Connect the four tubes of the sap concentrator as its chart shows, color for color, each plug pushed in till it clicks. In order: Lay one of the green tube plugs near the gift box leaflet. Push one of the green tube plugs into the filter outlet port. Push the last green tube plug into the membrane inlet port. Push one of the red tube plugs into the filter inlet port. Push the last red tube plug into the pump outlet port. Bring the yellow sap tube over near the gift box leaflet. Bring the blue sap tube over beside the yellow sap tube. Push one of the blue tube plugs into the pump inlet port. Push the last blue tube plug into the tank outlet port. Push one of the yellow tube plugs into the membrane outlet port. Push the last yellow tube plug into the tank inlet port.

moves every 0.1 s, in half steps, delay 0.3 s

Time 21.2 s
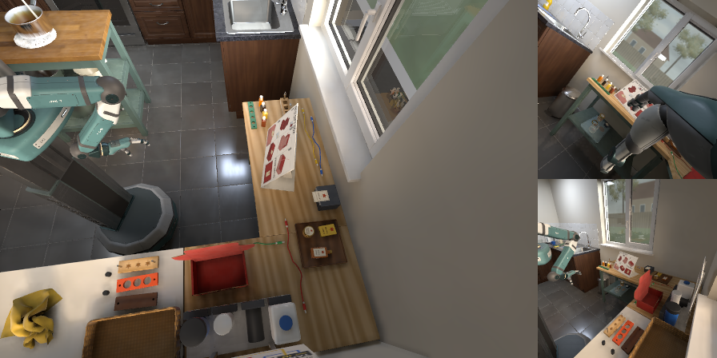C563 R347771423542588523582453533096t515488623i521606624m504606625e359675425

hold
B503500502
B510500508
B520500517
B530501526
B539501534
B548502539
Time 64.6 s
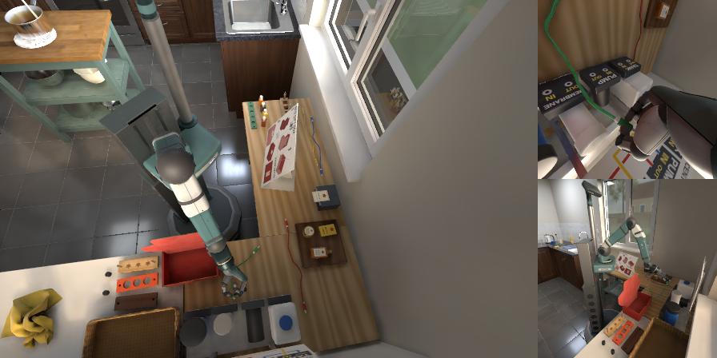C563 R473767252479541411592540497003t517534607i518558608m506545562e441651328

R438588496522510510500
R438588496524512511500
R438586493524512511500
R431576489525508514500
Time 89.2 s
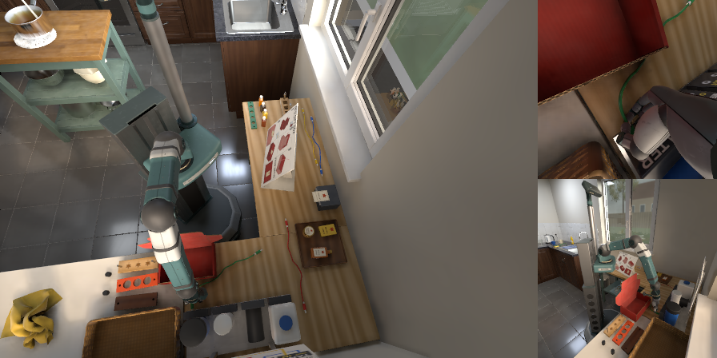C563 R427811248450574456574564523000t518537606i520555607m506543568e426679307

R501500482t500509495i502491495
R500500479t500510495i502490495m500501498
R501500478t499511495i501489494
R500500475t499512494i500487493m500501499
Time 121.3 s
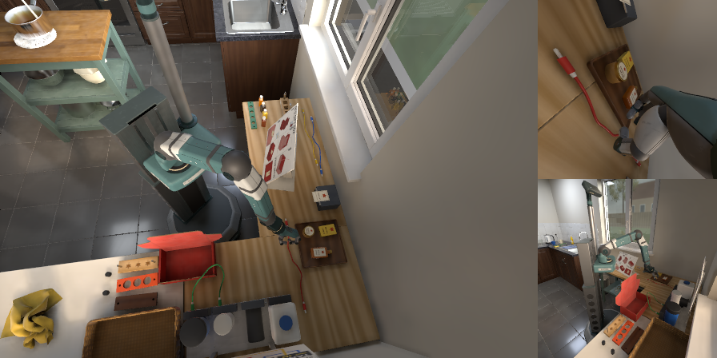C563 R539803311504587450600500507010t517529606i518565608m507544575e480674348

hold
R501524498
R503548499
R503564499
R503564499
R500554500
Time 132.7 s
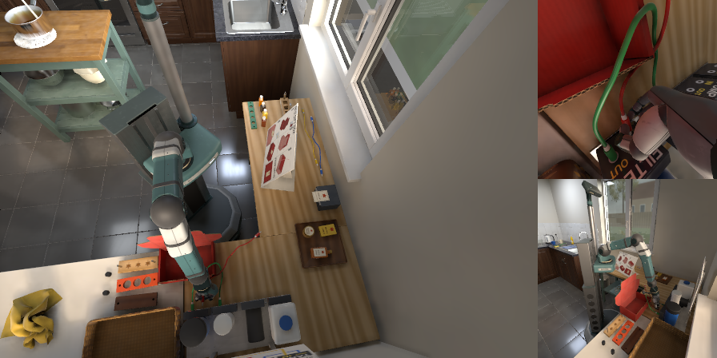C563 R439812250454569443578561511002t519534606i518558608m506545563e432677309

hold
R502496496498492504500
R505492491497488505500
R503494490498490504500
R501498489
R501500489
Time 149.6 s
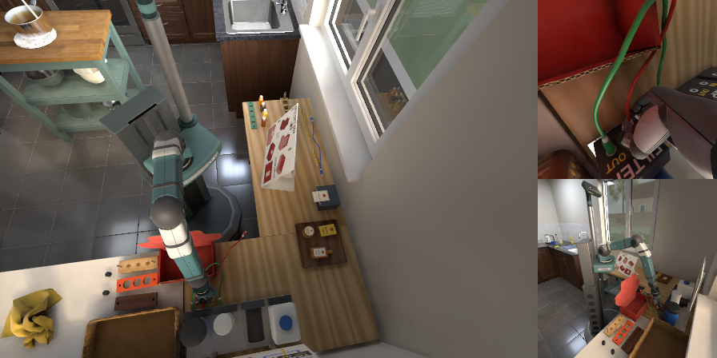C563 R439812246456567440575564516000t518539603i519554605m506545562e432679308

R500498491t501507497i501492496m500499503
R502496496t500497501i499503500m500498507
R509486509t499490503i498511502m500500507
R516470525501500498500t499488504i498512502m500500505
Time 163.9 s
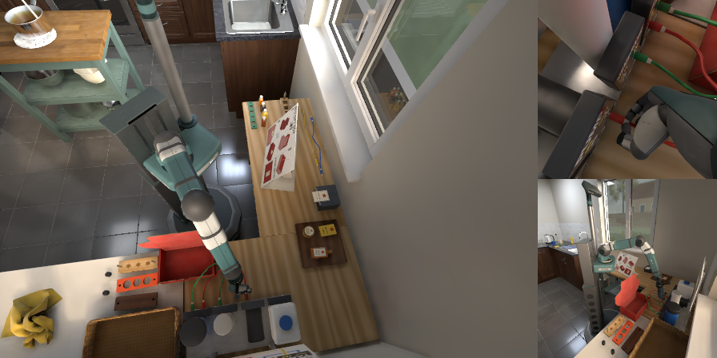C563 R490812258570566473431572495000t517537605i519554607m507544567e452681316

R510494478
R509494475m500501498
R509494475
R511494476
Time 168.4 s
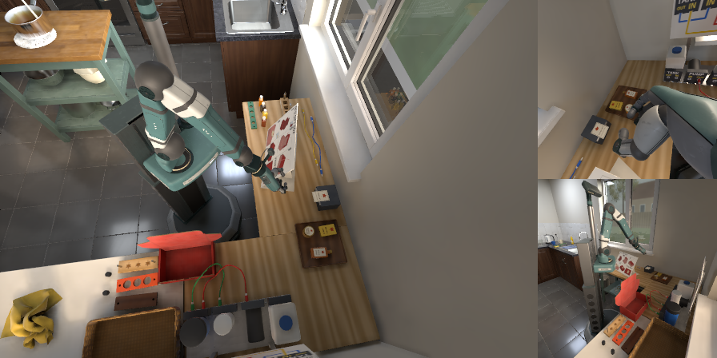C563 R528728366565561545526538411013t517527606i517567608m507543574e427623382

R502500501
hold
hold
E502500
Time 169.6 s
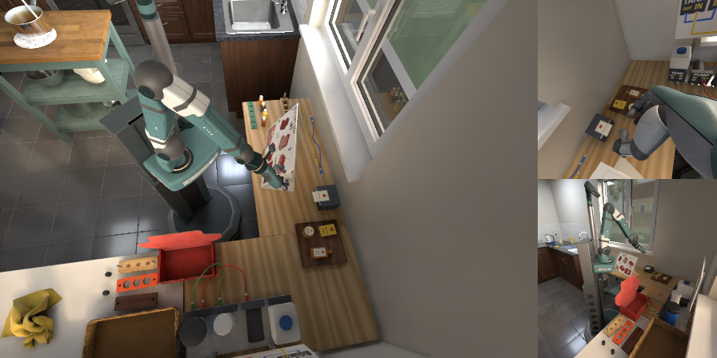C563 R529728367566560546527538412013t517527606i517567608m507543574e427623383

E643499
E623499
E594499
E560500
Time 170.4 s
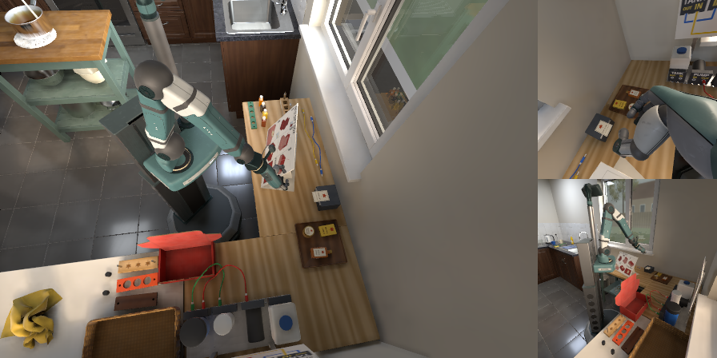C563 R529728367566560546527538412013t517527606i517567608m507543574e427623383

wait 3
B500500496
B500500487
B500500475
R499500497 B500500464
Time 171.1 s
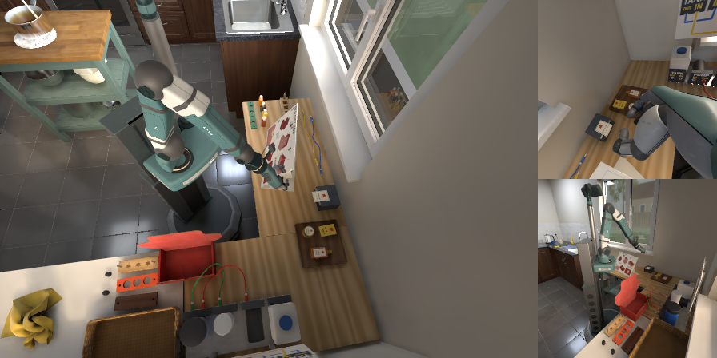C563 R529728367566560546527538412013t517527606i517567608m507543574e426623383

B500500454
B500500445
B500500437
R500500498 B500500431
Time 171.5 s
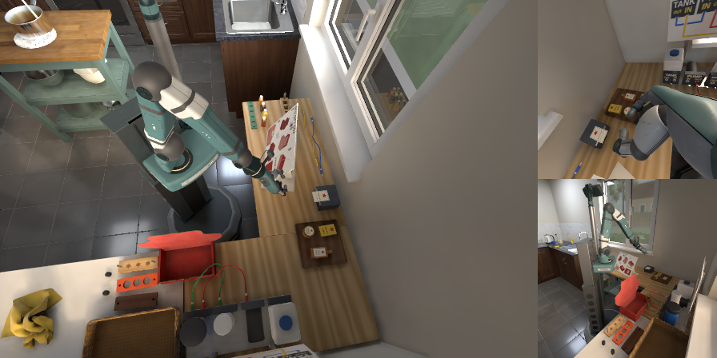C563 R526728356569560540520538410013t517527606i517567608m507543574e425623380

B500500426
R498500498500500500500 B500500423
B500500421
B500500422
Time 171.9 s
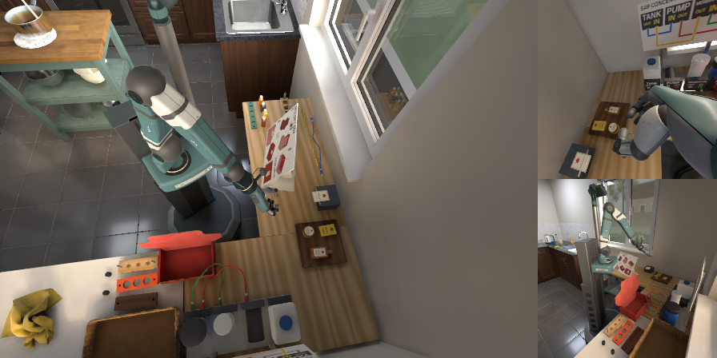C563 R516728332576560526502538407013t517527606i517567608m507543574e421623375

B500500424
B500500428
B500500434
B500500441
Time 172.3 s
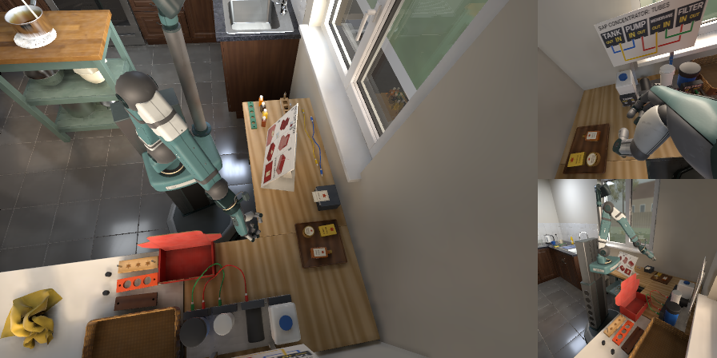C563 R497728307580560507480538410013t517527606i517567608m507543574e416623370

R500500500 B500500449
B500500459
R501500502 B500500470
B500500481
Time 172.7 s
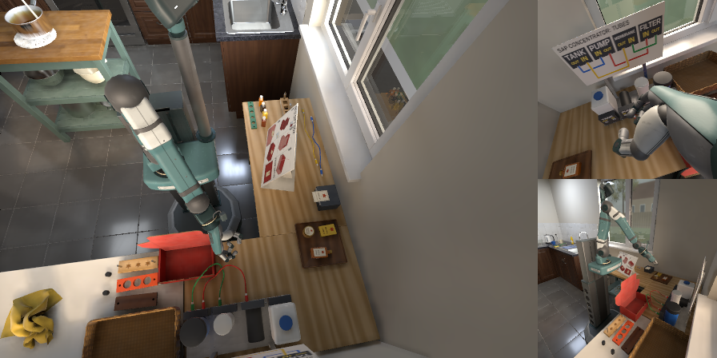C563 R478728290580560492463538415013t517527606i517567608m507543574e411623368

hold
R500500500 B496500499
B488500501
R501498502 B479500501
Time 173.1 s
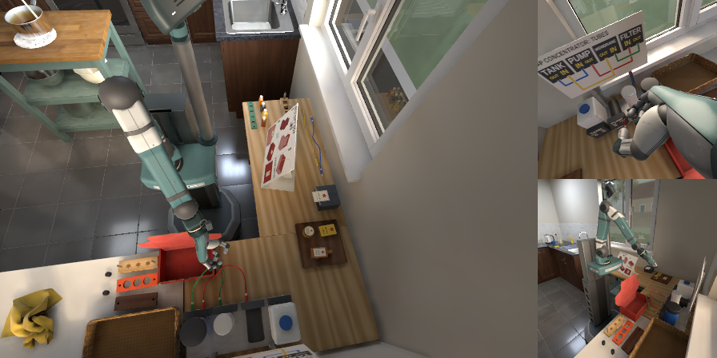C563 R470728284579560486456538418013t517527606i517567608m507543574e409623367

B470500501
B463500500
B455500500
B449500500
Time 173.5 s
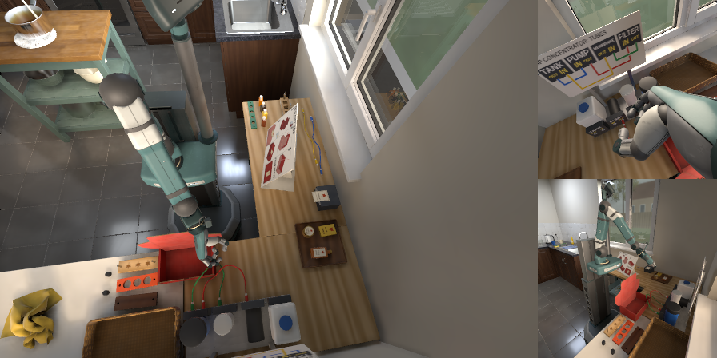C563 R470728290579560486457538418013t517527606i517567608m507543574e408623375

B443500500
B439500500
B435500500
B432500500
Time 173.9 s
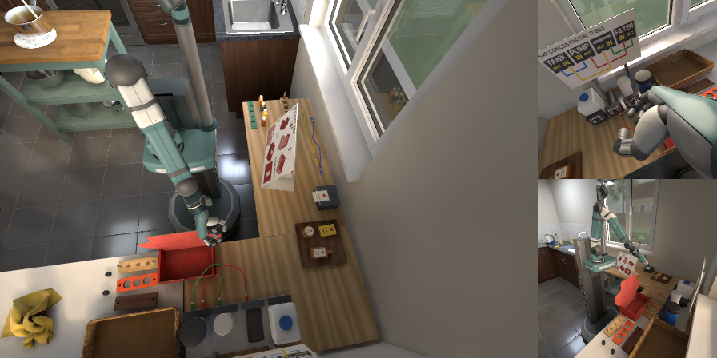C563 R468728310579560486457538418013t517527606i517567608m507543574e406623397

B430500500
B429500500
B430500500
B431500500
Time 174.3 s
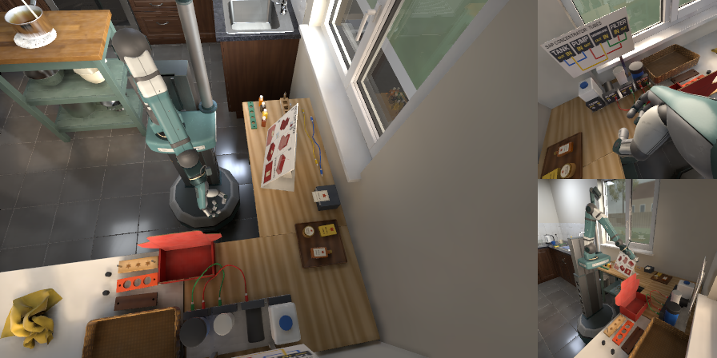C563 R465728339579560486457538418013t517527606i517567608m507543574e403623426

B434500500
B437500500
B442500500
B447500500
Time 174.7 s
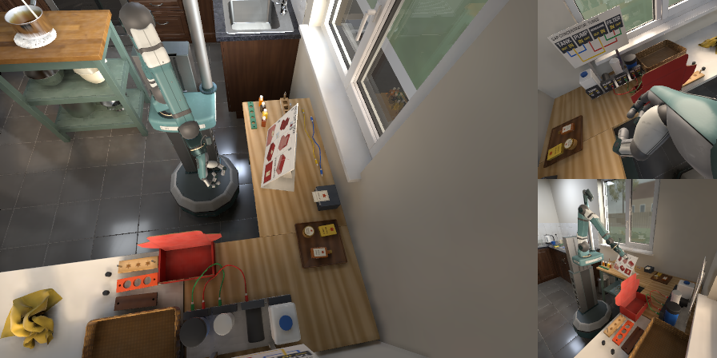C563 R462728369579560486457538418013t517527606i517567608m507543574e400623456

B454500500
B461500500
B468500500
B476500500
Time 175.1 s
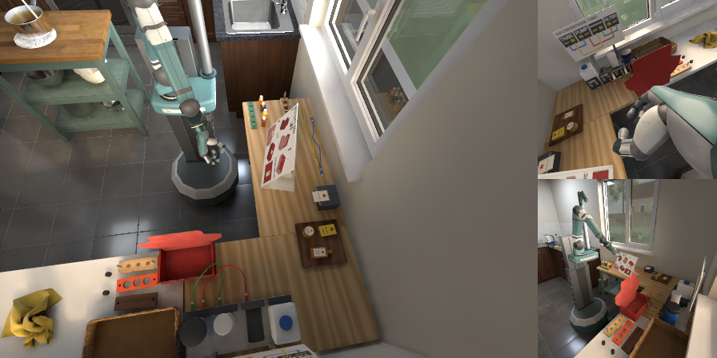C563 R459728394579560486457538418013t517527606i517567608m507543574e398623479

B485500500
hold
hold
hold
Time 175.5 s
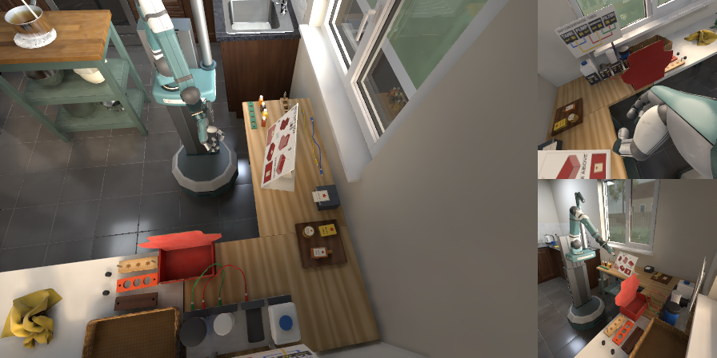C563 R458728406579560486457538418013t517527606i517567608m507543574e397623490

hold
hold
R500502500
R499512498e500512500
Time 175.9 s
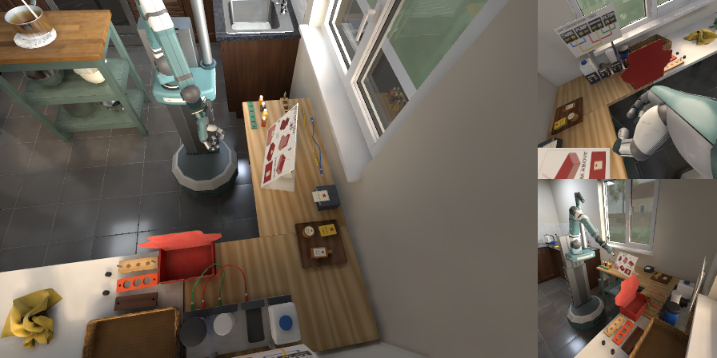C563 R458728406579560486457538418013t517527606i517567608m507543574e397623490

R500524500e498526501
R500536500e500538500
R500546500e503542496
R500554500e505544491
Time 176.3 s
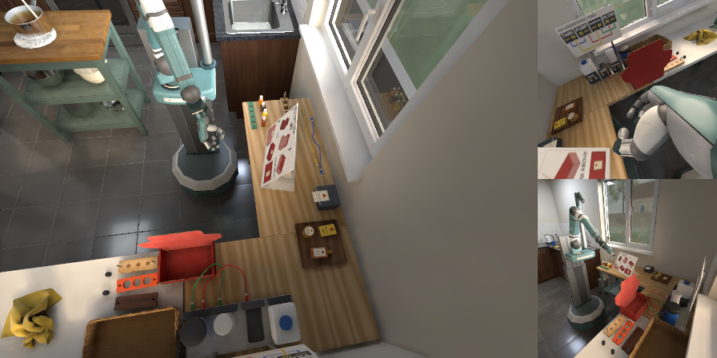C563 R458730406579560486457538418013t517527606i517567608m507543574e397625490

R500548500e502542495
R500540500e500542500
R498538501e499542503
R500540500e498542501
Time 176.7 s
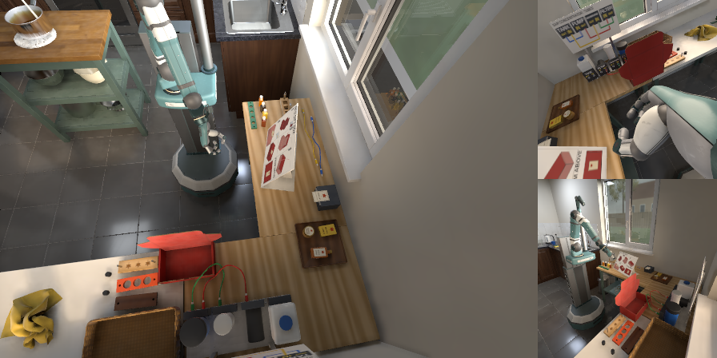C563 R458740406579560486457538418013t517527606i517567608m507543574e398634488

R500542500e500542500
R500542500e500542500
R500540500e500542500
R500540500e500540500
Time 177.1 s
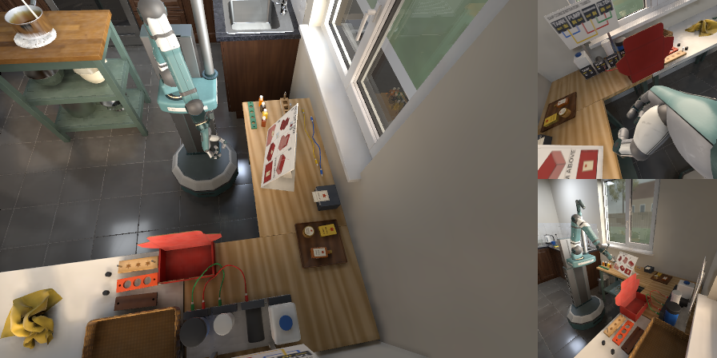C563 R458749407579560486457538418013t517527606i517567608m507543574e397644488

R500540500e500540500
R500536500e497540504
R500526500e493538512
R500512500e494522510
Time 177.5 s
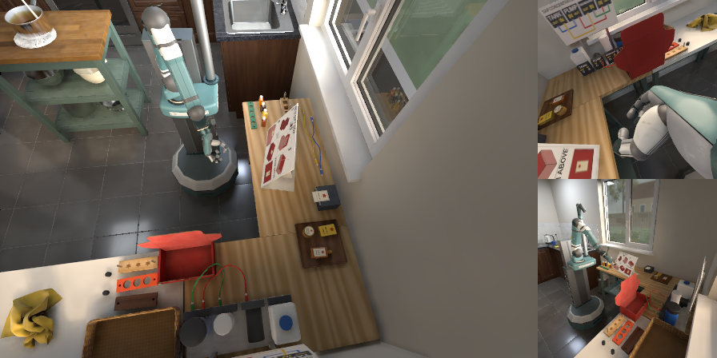C563 R458758407579560486457538418013t517527606i517567608m507543574e398652488

hold
hold
hold
R498502501
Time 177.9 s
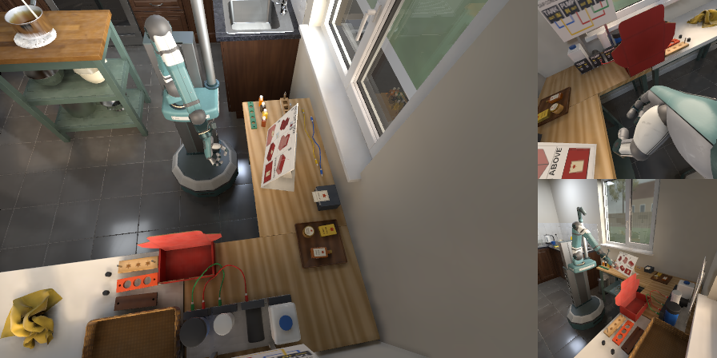C563 R458763407579560486457538418013t517527606i517567608m507543574e396658490

hold
R511500513499494503500
R529498528497486504500
R548494548496476506500
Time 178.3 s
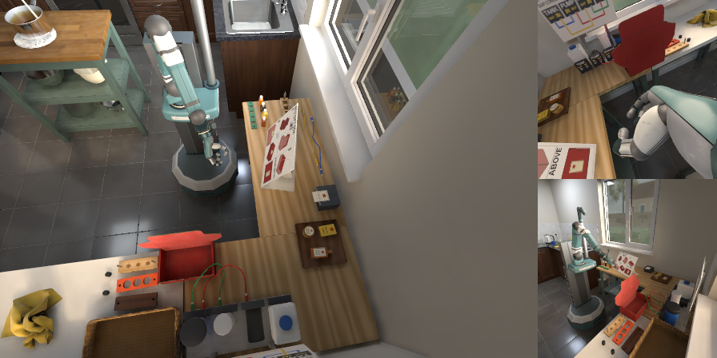C563 R458763407579560486457538418013t517527606i517567608m507543574e397657490

R561492564495470509500
R569490573494464510500
R577490578492460511500
R579490583491458509500
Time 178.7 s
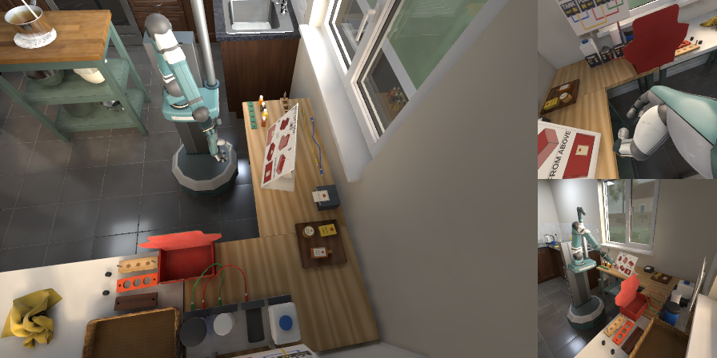C563 R466762416577563497469534411013t517527606i517567608m507543574e396657493

R579490588491458509500
R577492592491458509500
R574494595489456510500
R571496599488456508500
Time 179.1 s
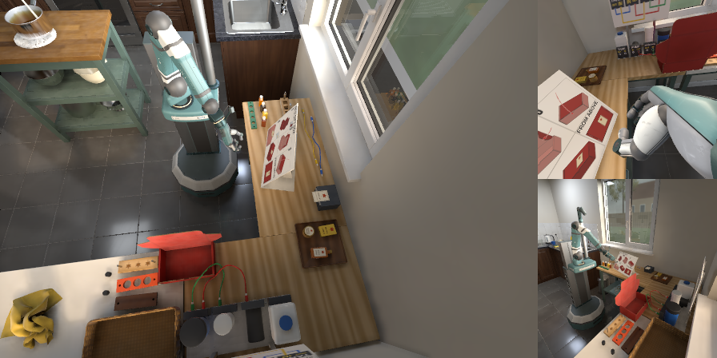C563 R482760434570570515494526404013t517527606i517567608m507543574e397657496

R568496600488456508500
R564496602487456506500
R560498604486454507500
R558500608485454505500
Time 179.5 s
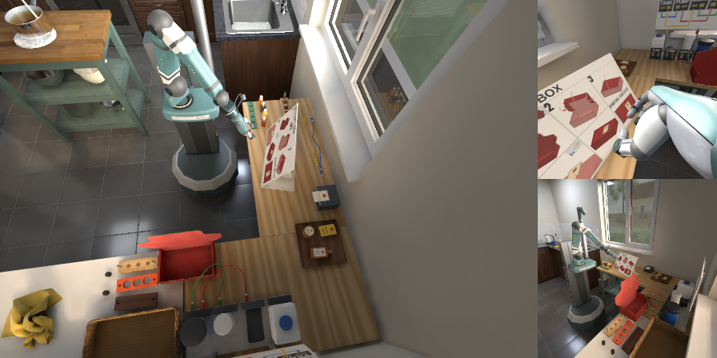C563 R495759453558576529524518405013t517527606i517567608m507543574e399657498

R554502609485454505500
R549504612485454505500
R545504614484454504500
R543504615483456502500
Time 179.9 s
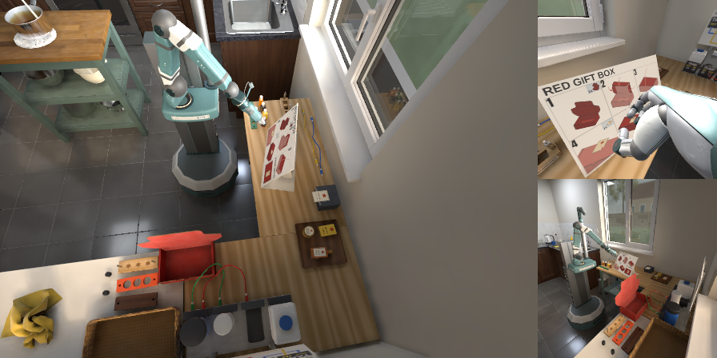C563 R507760475543583537553509416013t517527606i517567608m507543574e403657499

R543506615485456501500
R547510613483456502500
R552514610483458502500
R560520604485460501500
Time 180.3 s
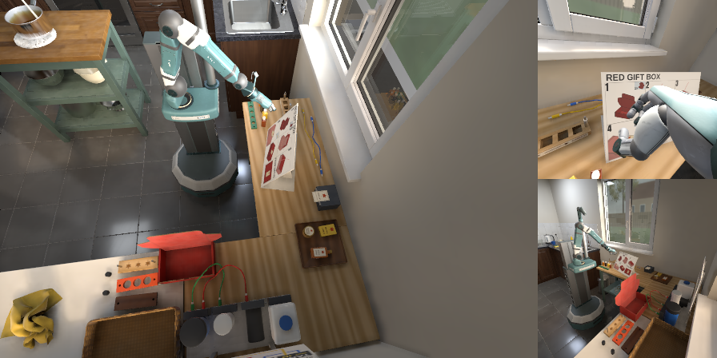C563 R515761498528588538578502437013t517527606i517567608m507543574e409659501

R568526598485464501500
R577534583486468503500
R584540570487472504500
R591546553488478504500
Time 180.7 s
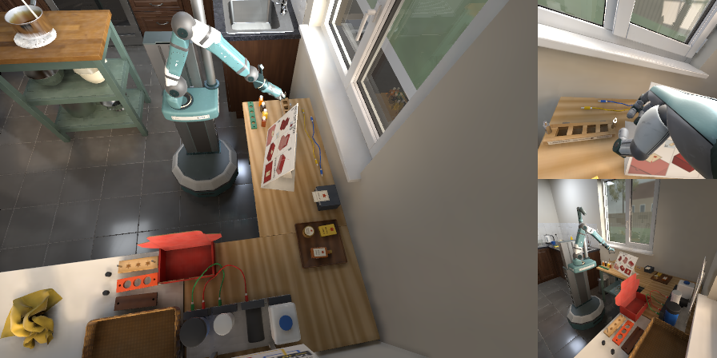C563 R527765519516593533593497463013t517527606i517567608m507543574e422663505

R596552537490484503500
R597556525492488502500
R597560519493490504500
R588568510493492504500
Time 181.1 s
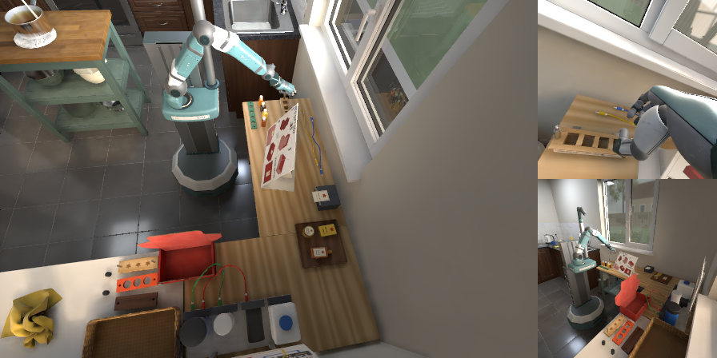C563 R546775530507596526598498479013t517527606i517567608m507543574e442675510

R580578500
R565580492497500499500
R549578487
R538564486
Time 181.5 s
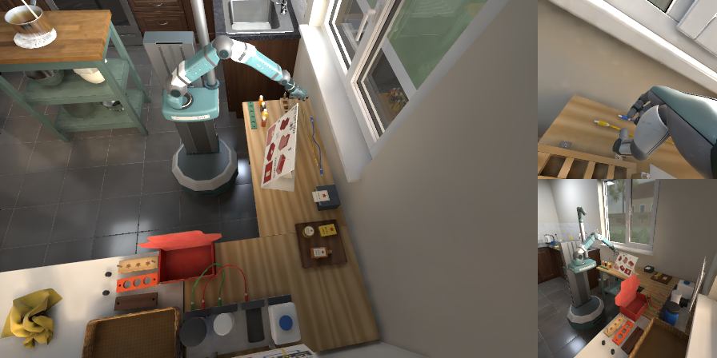C563 R565789533503598521599500485013t517527606i517567608m507543574e459694513

R527546487501504497500
R513526491
R504510496
hold
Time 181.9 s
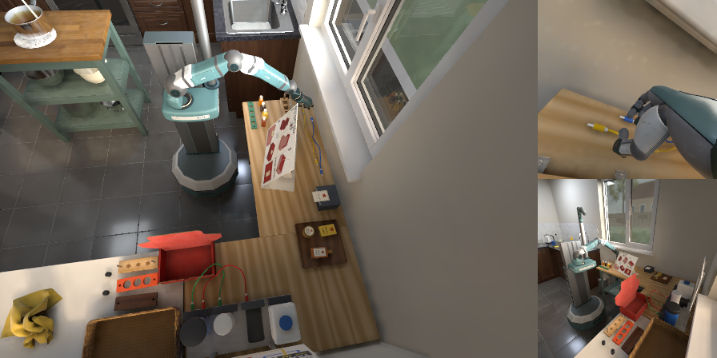C563 R573803530503598520599500484013t517527606i517567608m507543574e466708512

R499500498500500500500
hold
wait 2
R502514513498496501500t500501500i500499500
R503530525498492501500t501504499i501496499m500500499
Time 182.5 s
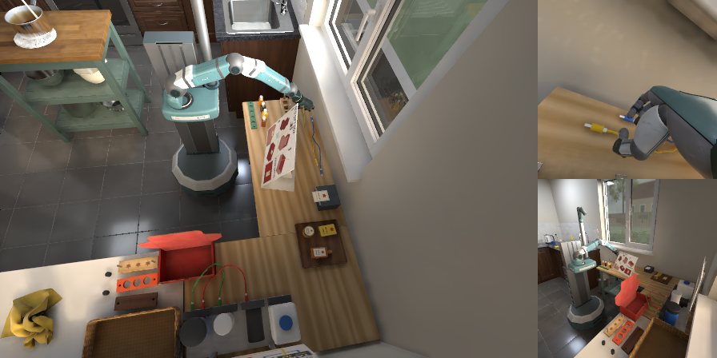C563 R574804530504598521599500484013t517527606i517567608m507543574e467710512

R504540531497492499500t500502499i500498499m500501500
R503544534497490499500t500500501i500501500
R503546532496492500500t500499501i500502501
R503546523498494501500
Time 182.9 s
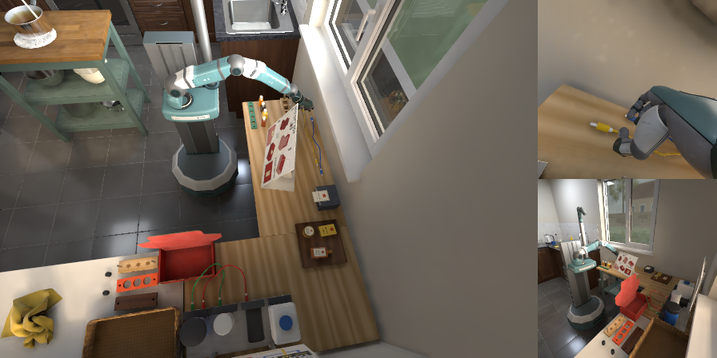C563 R575810534503598519599500488009t518529606i518564607m507543574e469715514

R502538513
R500528504499498498500t500505500i500495500
R499516503
R498506501500500500500i500494500
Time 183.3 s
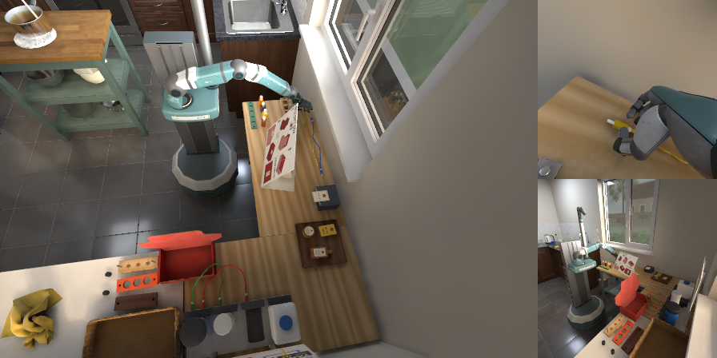C563 R575819539501598518600500493011t518529607i518566608m507544574e471723516

Ri501494500
R500502500i501494500
Rt500499498i500498498
R500504500t501504496i501496496m500500497
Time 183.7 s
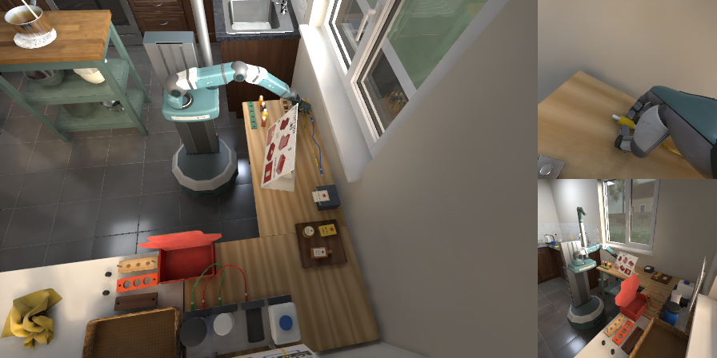C563 R575822539501598517600500493004t517533607i518560609m507544574e471725517

Rt501508495i501493495
Rt501509496i501492496m500500497
Rt501509497i502491496m500500497
Ri502490496m500500497
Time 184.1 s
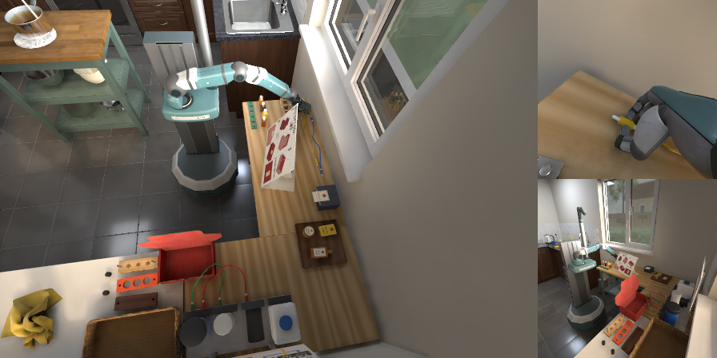C563 R575822539501598517600500493002t518534605i519558607m507544572e471725517

R498496501t501509496m500500497
R496480500t501510495m500500497
R496458500
R493436495504506498500i501490494m500500497
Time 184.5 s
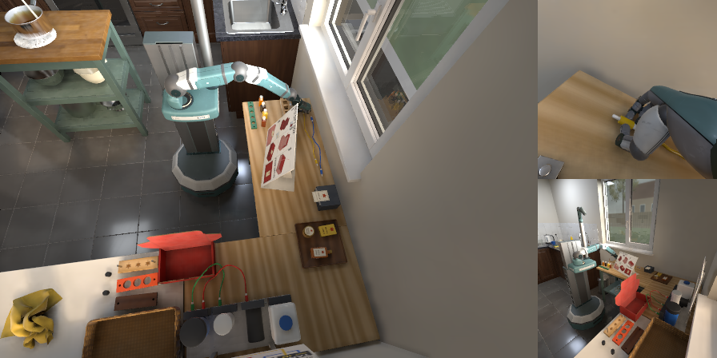C563 R575822539501598517600500493002t518534606i519557607m507544568e471725517

R491424491510512497500
R486414485517522494500m500500497
R480408478525530492500
R476406474529534490500
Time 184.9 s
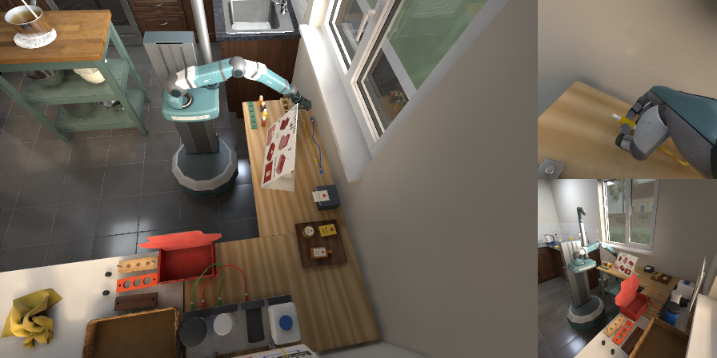C563 R574810538504598521599499489001t518534605i518557607m507544565e468714516

R476404474530534489500
R480404477530532489500
R483404479530530488500
R488404484530528488500
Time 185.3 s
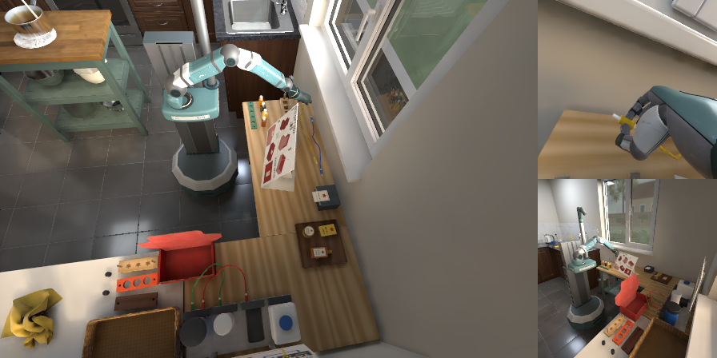C563 R570789534518591538593496465001t518534605i518557607m507544563e459695512

R492404488529524486500
R494402492528520484500
R497402495525518483500
R502402499525514483500
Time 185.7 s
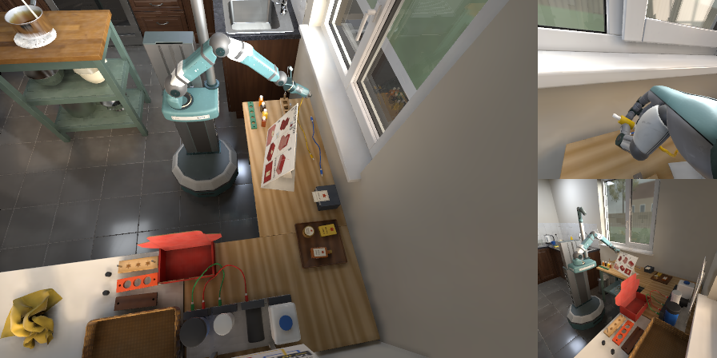C563 R568768531536578551584498445001t518534605i518557607m507544563e449682510

R504404503522512482500
R502404504519510484500
R499402503518508487500
R496400506516506488500
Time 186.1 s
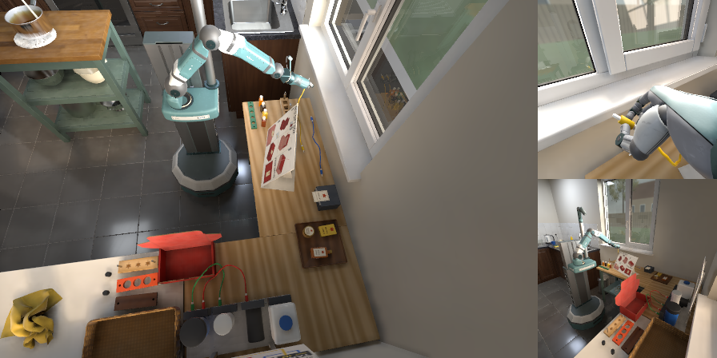C563 R568746531551562559576498436001t518534605i518557607m507544563e441674509

R495402507514504488500
R495402507513504489500
R492402506511502490500
R490400507507500492500
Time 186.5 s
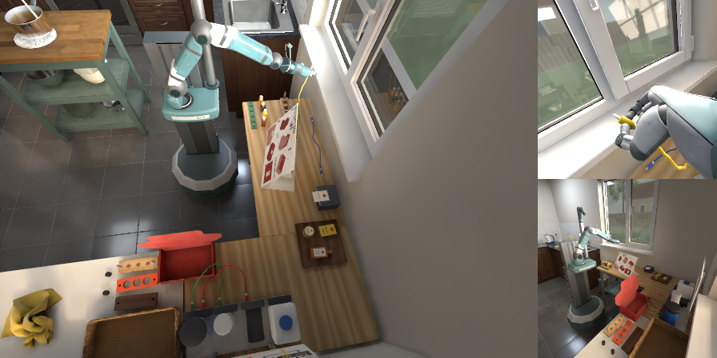C563 R568724532560549564573500432001t518534605i518557607m507544563e433669508

R488400508507500492500
R488408508508500494500
R491414509506500495500
R493426508504500496500
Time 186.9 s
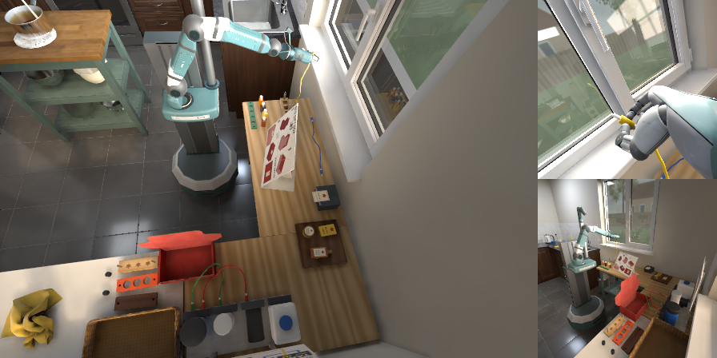C563 R566702534563541566572499431001t518534605i518557607m507544563e426665508

R492438506504500496500
R493452504504500496500
R495466503
R499480503
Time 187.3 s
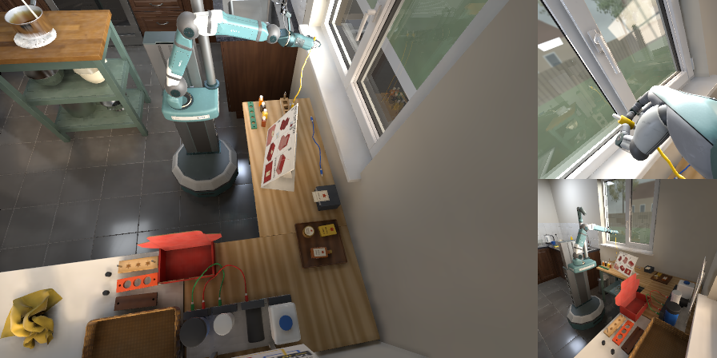C563 R565686535565536567572500431001t518534605i518557607m507544563e422663508

hold
hold
hold
hold
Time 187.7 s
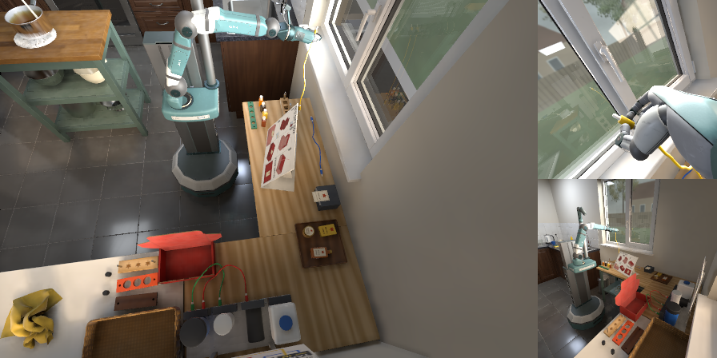C563 R564681535565534568572500431001t518534605i518557607m507544563e421663508

hold
hold
hold
hold
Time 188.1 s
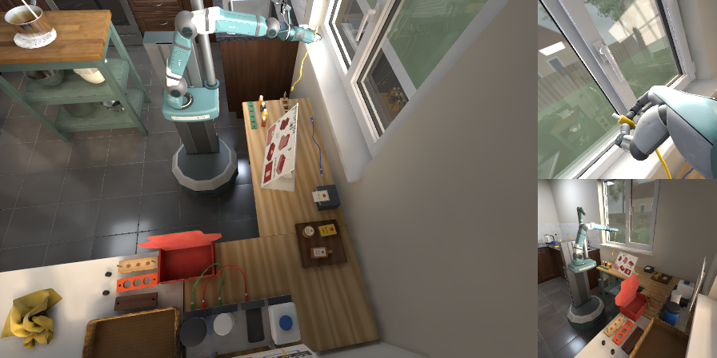C563 R564681536565534568572500431001t518534605i518557607m507544563e421663508

hold
hold
hold
hold
